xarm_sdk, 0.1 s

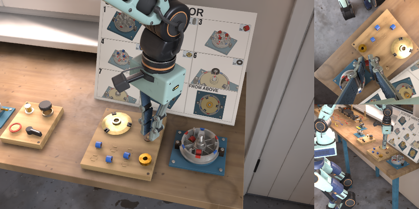R 462 -116 874, -9 7 -99, 14 99 5, 13. Camera 86 -389 1415, 59 40 -71, 55 -84 -1
arm.set_servo_cartesian([462.0, -116.4, 873.7, 176.8, -5.7, 172.5])
arm.set_gripper_position(78)

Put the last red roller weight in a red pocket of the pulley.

arm.set_servo_cartesian([503.2, -162.8, 872.8, 177.3, -7.9, 161.9])
arm.set_gripper_position(54)
